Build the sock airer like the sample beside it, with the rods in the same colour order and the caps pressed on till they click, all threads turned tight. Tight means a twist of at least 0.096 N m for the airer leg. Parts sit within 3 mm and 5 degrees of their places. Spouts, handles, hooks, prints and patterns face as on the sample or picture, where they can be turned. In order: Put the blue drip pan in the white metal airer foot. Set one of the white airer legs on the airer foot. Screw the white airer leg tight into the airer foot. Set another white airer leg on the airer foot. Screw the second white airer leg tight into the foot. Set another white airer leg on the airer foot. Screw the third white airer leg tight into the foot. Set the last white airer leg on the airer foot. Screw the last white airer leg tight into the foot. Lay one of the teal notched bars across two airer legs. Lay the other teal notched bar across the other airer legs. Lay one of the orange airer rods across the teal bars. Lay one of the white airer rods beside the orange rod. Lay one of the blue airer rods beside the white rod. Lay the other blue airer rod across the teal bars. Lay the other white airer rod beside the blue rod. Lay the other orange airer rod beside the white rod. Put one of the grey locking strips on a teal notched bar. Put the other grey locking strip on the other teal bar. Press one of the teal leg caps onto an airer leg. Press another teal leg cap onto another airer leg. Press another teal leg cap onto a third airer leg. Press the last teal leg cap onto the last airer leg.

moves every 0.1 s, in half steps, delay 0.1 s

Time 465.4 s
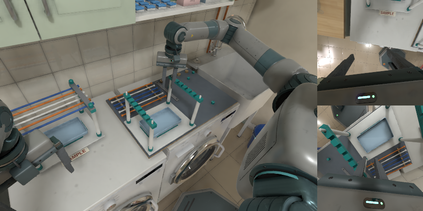C545 R517638421500600502402500520032e591578460 L435621290500600500558500581128e465567211

R420604565499598504500
R424604566498594501500
R430600559498584501500
R439592547498570501500
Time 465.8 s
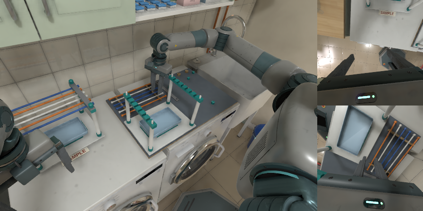C545 R504654431500600500425500566032e584587458 L435621290500600500558500581128e465567211

R455574530500548500500
R472554514
R488530505501512502500
R498514501
